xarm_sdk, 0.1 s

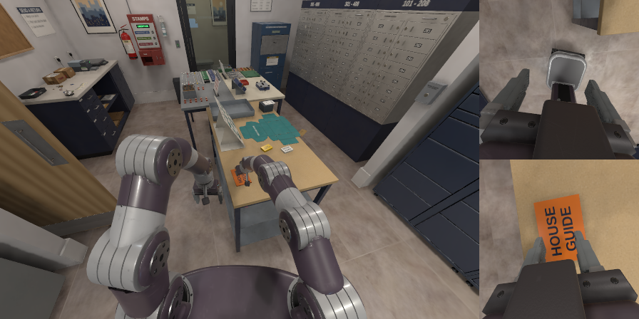R 674 -6 930, 48 16 -86, 31 -95 0, 50. L 417 141 1033, 0 0 -100, 0 -100 0, 94. Base. Camera 25 1 1667, 72 1 -69, 1 -100 0
right.set_servo_cartesian([674.1, -5.7, 930.5, 179.7, -30.5, 18.4])
right.set_gripper_position(448)
left.set_servo_cartesian([416.7, 140.7, 1032.8, 180.0, 0.1, 0.0])
left.set_gripper_position(850)
base.move(0.0, 0.0, 0.0)

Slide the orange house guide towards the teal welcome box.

right.set_servo_cartesian([674.4, -6.3, 912.2, 179.7, -30.4, 18.4])
left.set_servo_cartesian([417.0, 140.1, 1014.9, 180.0, 0.1, 0.0])
